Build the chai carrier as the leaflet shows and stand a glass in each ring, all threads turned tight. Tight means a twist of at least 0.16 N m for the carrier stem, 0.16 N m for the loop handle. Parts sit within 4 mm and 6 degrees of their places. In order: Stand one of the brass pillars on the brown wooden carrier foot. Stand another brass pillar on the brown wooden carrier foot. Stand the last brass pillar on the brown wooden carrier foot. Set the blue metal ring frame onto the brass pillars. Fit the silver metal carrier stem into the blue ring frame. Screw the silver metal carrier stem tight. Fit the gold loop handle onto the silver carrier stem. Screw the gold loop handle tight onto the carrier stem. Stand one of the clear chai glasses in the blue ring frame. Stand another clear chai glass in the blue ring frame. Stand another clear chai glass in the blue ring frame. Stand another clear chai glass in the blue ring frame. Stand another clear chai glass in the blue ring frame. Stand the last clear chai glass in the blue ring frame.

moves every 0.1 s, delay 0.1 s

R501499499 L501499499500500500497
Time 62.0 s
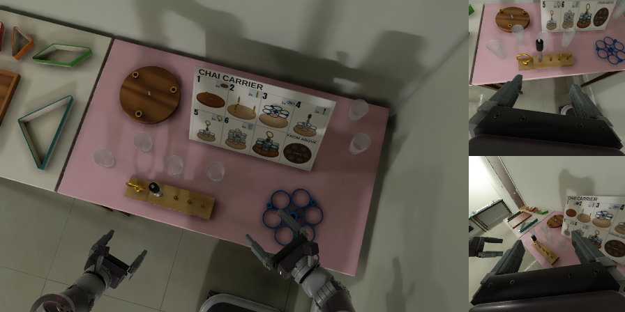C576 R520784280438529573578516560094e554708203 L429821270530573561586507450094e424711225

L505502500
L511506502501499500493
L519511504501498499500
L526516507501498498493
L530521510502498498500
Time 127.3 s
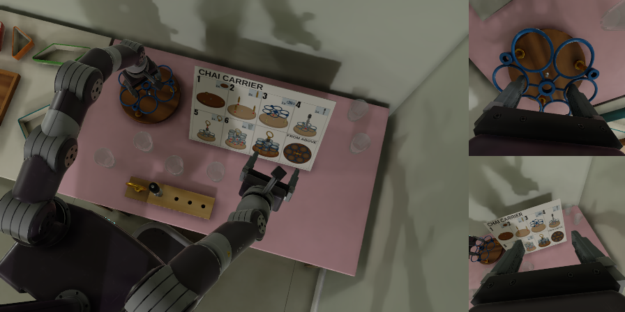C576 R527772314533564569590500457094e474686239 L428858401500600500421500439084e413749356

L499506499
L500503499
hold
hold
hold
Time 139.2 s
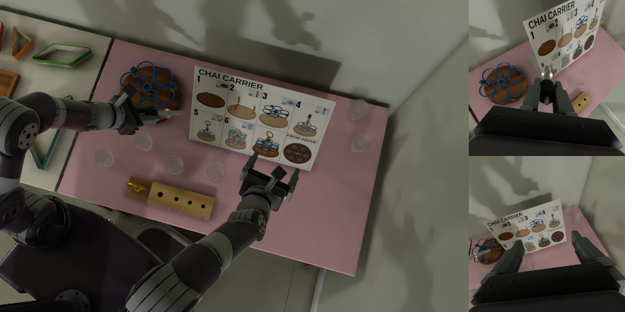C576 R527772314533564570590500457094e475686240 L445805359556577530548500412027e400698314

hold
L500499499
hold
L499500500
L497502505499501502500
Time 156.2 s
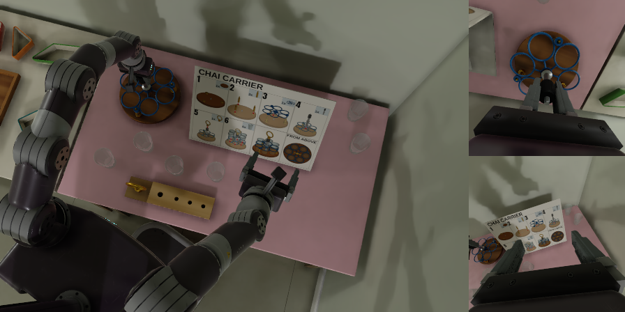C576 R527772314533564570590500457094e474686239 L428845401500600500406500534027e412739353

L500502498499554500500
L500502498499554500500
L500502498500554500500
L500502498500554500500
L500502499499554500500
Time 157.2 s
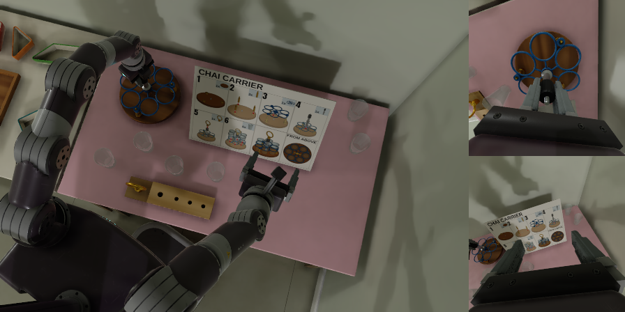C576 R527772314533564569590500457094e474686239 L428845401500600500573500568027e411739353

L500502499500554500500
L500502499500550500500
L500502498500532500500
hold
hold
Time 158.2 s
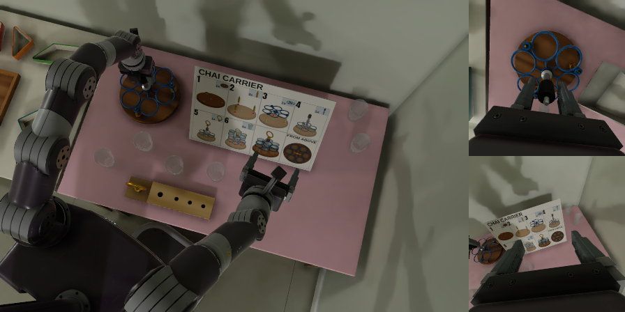C576 R527772314533564569590500457094e474686239 L428845401500600500599500488044e412739353

L499499498500450500500
L499499499500449500500
L500499500500449500500
L500499499500449500500
L500499499500449501500
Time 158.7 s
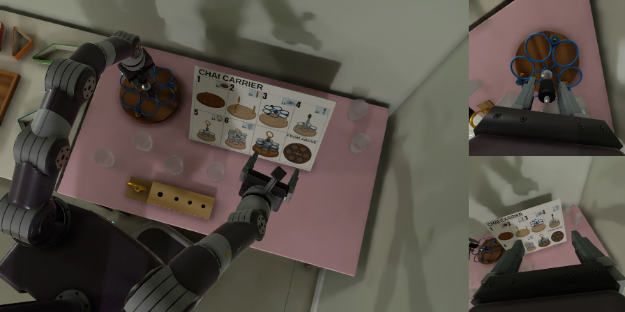C576 R527772314533564569590500457094e474686239 L428845401500600500572500569044e411739353

L500499499500449501500
L500499499500449500500
L499499499500449500500
L499499499500449500500
L500499499500449500500
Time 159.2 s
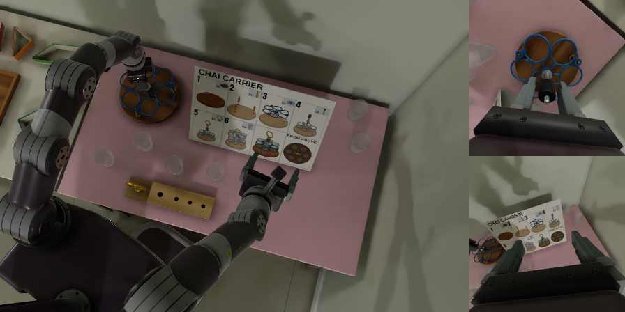C576 R527772314533564569590500457094e474686239 L428845401500600500483500599044e411739353

L500499499500449500500
L500499499500449500500
L500499499500449500500
L500499499500449500500
L500499499500449500500
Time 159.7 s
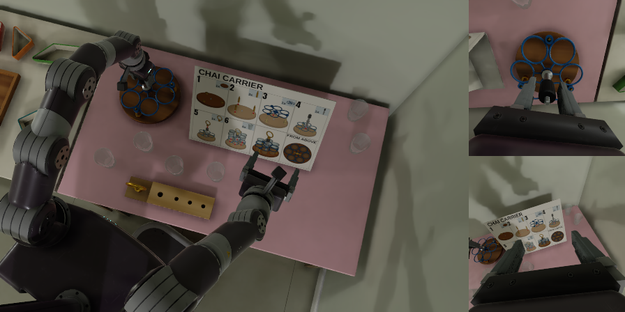C576 R527772314533564569590500457094e474686239 L428845401500600500409500541044e411739353

L499499499500449500500
L499499499500449500500
L500499499500448500500
L500499498500448500500
L500499498500449500500
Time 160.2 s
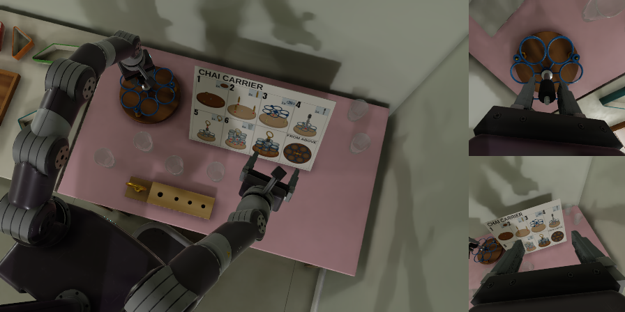C576 R527772314533564569590500457094e474686239 L428845401500600500415500447044e411739353

L500499499500449500500
L500499499500449500500
L499499499500449500500
L499499499500449501500
L500499499500449501500
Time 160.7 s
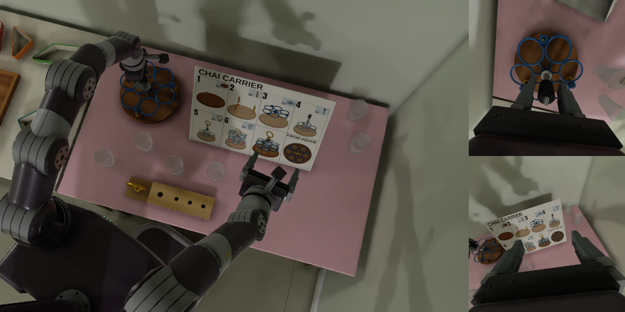C576 R527772314533564569590500457094e474686239 L428845401500600500497500400044e411739353

L500499499500449500500
L500499499500449500500
L500499499501453500500
L500499499501471500500
L500498499500490500500
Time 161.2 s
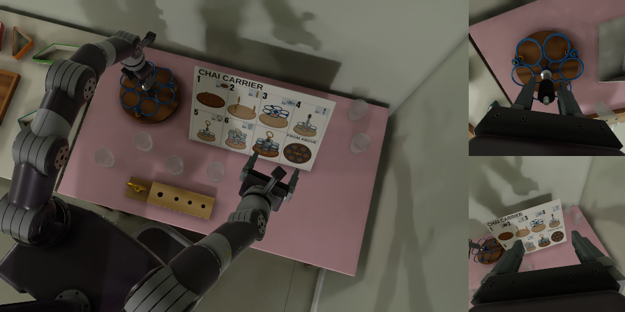C576 R527772314533564569590500457094e474686239 L428845401500600500580500439044e411739353

hold
L499499499500500500460
L499499499500500500460
L500499499500500500460
L500499499500501500490
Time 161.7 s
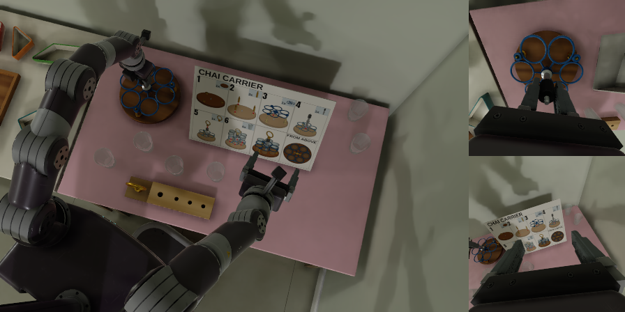C576 R527772314533564569590500457094e474686239 L428845401500600500585500447027e411739353

L500499499500502500490
L500501499500508500490
L500502499500517500500
L500502499500532500500
L500502499500547500500
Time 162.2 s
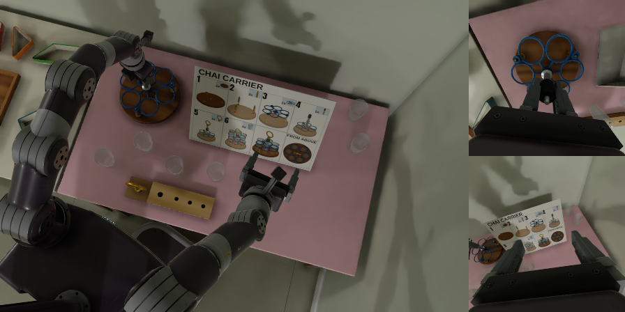C576 R527772314533564570590500457094e474686239 L428845401500600500577500436027e411740353

L500502499500553500500
L500502499500554500500
L500502499500554499500
L500502499500554499500
L501502499500554499500
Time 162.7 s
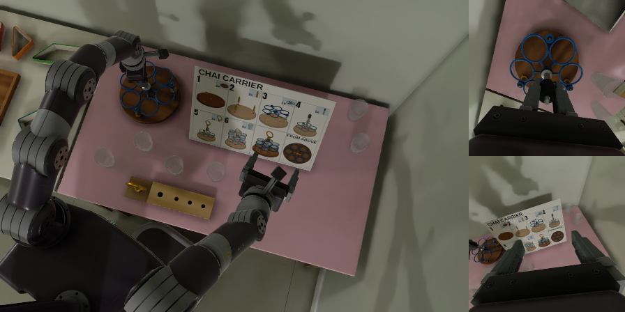C576 R527772314533564569590500457094e474686239 L428845401499600500493500400027e411740353

L501502498500554499500
L500502498500555499500
L500502498500555499500
L500502498500554500500
L500502498499554500500
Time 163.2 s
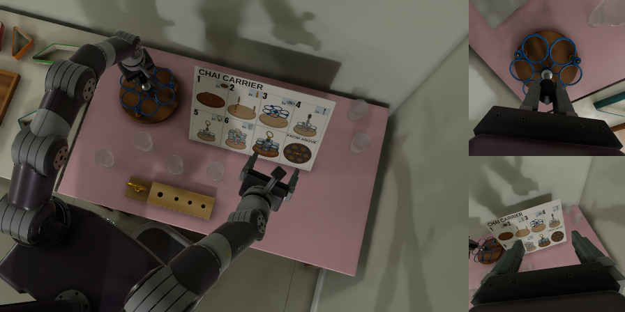C576 R527772314533564569590500457094e474686239 L428845401500600500411500455027e411740353

L500502498499554500500
L500502498500554500500
L500502498499554500500
L500502498499554500500
L500502498500554500500
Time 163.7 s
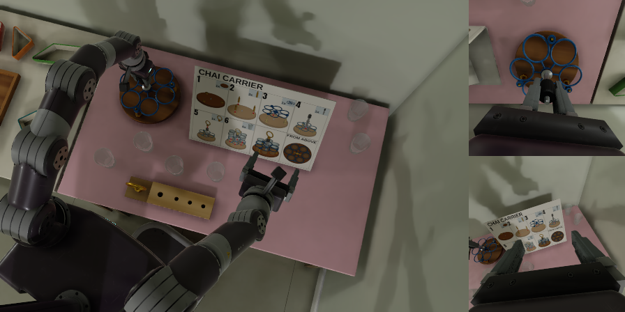C576 R527772314533564569590500457094e474686239 L428845401500600500415500552027e411740353

L500502498500555500500
L500502498499555500500
L500502498499554500500
L500502498500554500500
L500502498500554500500
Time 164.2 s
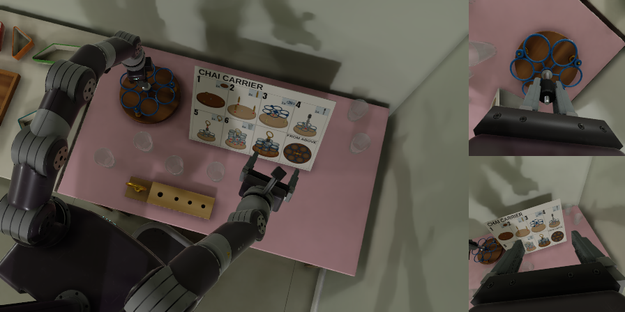C576 R527772314533564569590500457094e474686239 L428845401500600500500500600027e411740353

L500502499500554500500
L500502499500554500500
L500502499500554500500
L500502499500554500500
L500502499500555500500
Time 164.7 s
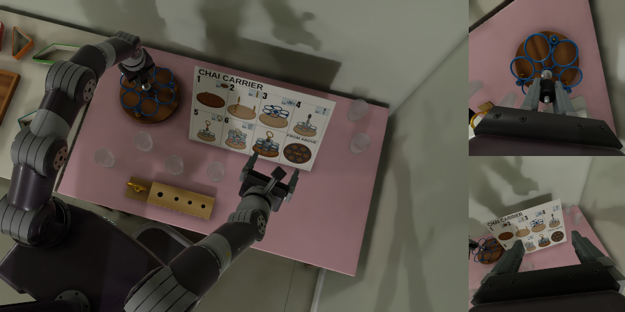C576 R527772314533564570590500457094e474686239 L428845401500600500585500552027e411740353

L500502499500551500500
L500502499500531500500
L500502499500511500500
hold
hold
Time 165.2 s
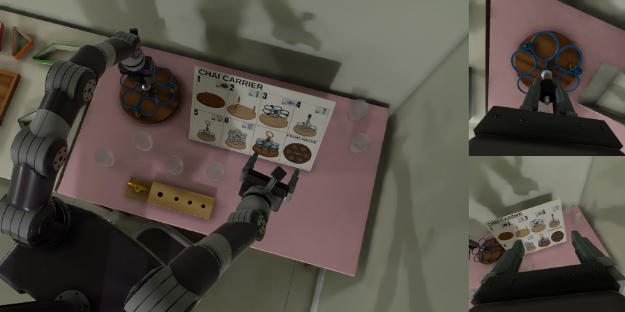C576 R527772314533564569590500457094e474686239 L428845401500600500599500486027e411740353

L500501499500500500517
L500499499500497500500
L500499499500479500500
L500498498500459500500
L499499498500450500500
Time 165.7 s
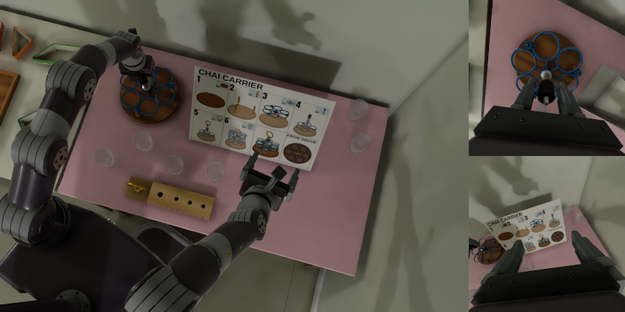C576 R528772314533564569590500457094e474686239 L428845401500600500600500500044e411740353

L499499499500449500500
L500499499500449500500
L500499499500449500500
L500499499500449501500
L499499499500449501500
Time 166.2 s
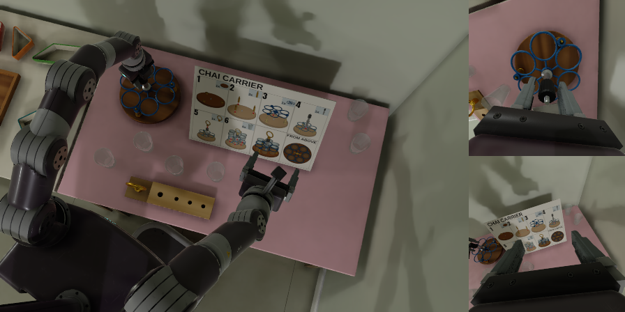C576 R527772314533564569590500457094e474686239 L428845401500600500557500582044e411740352

L500499499500449500500
L500499499500449500500
L499499499500449500500
L499499499500449500500
L500499499500449500500
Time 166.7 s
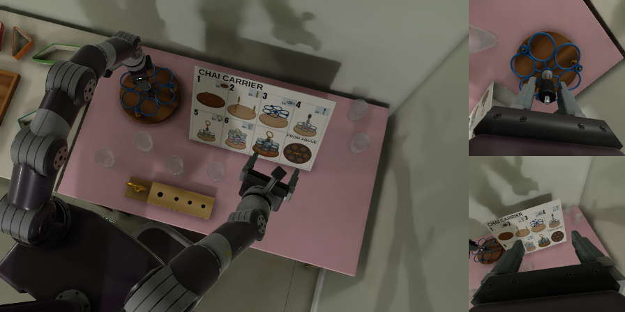C576 R527772314533564569590500457094e474686239 L428845401500600500464500593044e411740352

L500499499500449500500
L500499499500449500500
L500498499500449500500
L500499499500449500500
L500499499500449500500
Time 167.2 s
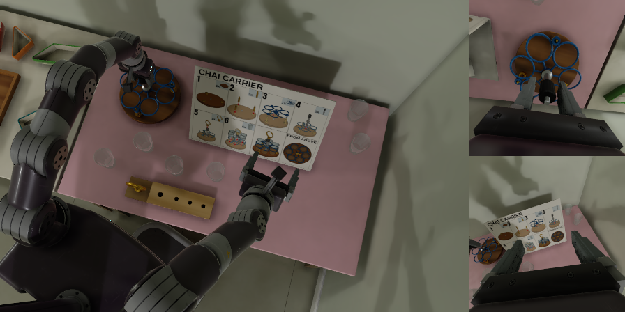C576 R527772314533564569590500457094e474686239 L428845401500600500403500522044e411740352

L499499499500449500500
L499499499500449500500
L500499499500449500500
L500499499500449500500
L500499499500449500500
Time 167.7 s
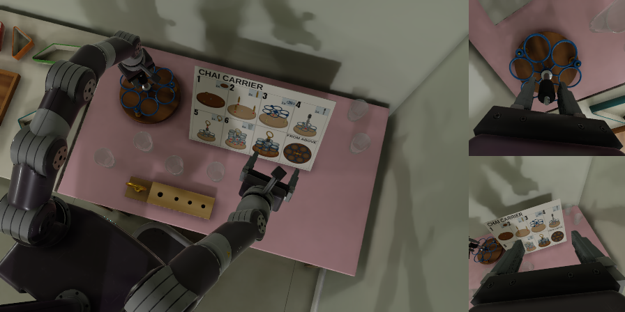C576 R527772314533564569590500457094e474686239 L428845401500600499427500432044e411740352

L500499499500449501500
L500499499500449501500
L500499499501449500500
L499499499501449500500
L499499499500449500500
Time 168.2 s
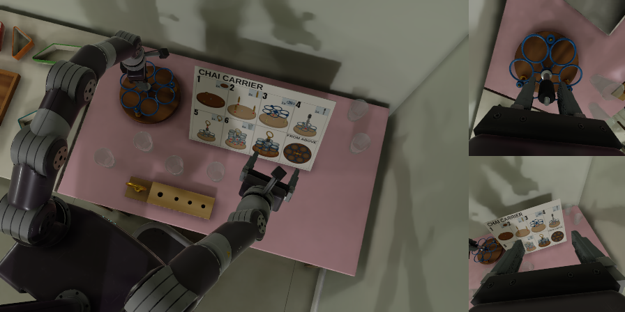C576 R527772314533564569590500457094e474686239 L428845401500600500516500401044e411740352

L500499499500448500500
L500499499500452500500
L500498499500471500500
L500498499500490500500
hold
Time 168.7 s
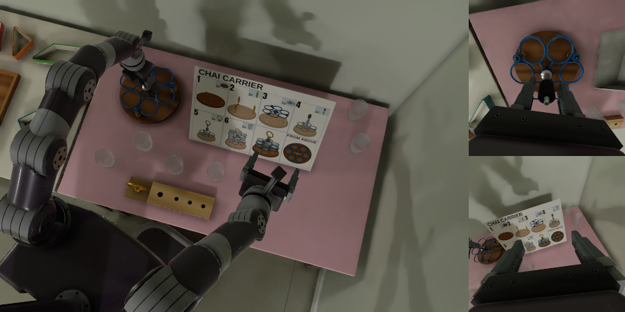C576 R527772314533564569590500457094e474686239 L428845401500600500584500446044e411740352

L499499499500500500460
L499500499500501500460
L500500499500501500467
hold
L500500499500501500500
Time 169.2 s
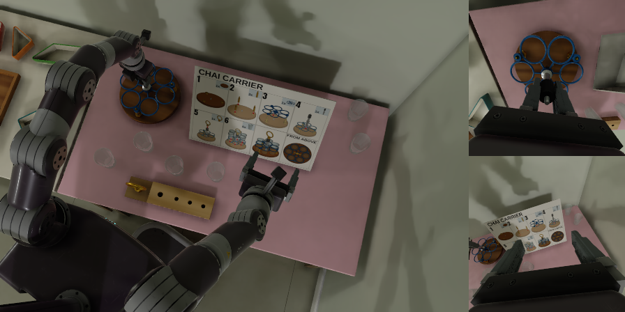C576 R527772314533564569590500457094e474686239 L428845401500600499585500447027e411740352

L500501499500508500500
L500502499500517500500
L500502499500532500500
L500503499500547500500
L500503499500553500500
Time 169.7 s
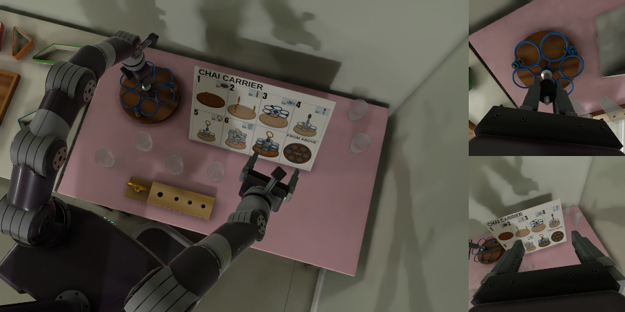C576 R527772314533564570590500457094e474686239 L428845401500600499560500420027e411741352

L500503499500554500500
L500503499500554499500
L500503499500554499500
L500503499500555499500
L500503499500555499500
